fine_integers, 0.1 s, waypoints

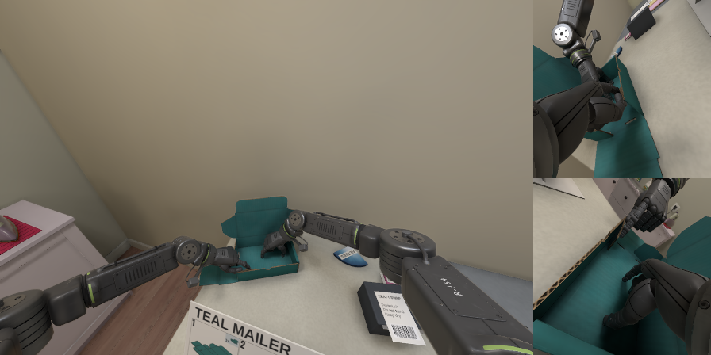R 543 -72 814, 0 0 -100, 1 100 0, 45, tips 13 0 104, 13 79 105, 5 36 62, -9 34 55, -18 33 50. L 481 71 842, 3 -14 -99, -21 97 -14, 0, tips 27 -66 79, 24 -92 102, 4 -34 54, -9 -31 49, -19 -32 46. Base. Camera 140 -8 1450, 83 -8 -55, -10 -100 0
54323,-7246,81373,228,31371,18,4539,1261,-21,10413,1286,7916,10501,525,3640,6221,-867,3418,5520,-1834,3255,5012,48112,7147,84171,-3285,30996,-2183,0,2673,-6559,7920,2399,-9218,10178,423,-3424,5353,-866,-3127,4936,-1879,-3189,4582,0,0,0

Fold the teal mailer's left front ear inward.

54209,-7323,80714,247,31463,-64,4491,1261,67,10511,1267,7811,10534,526,3653,6143,-869,3421,5536,-1810,3256,5013,48165,7172,84143,-3339,30996,-2204,0,2725,-6546,7946,2387,-9251,10233,422,-3392,5391,-779,-3203,5000,-1867,-3194,4584,0,-5,-6
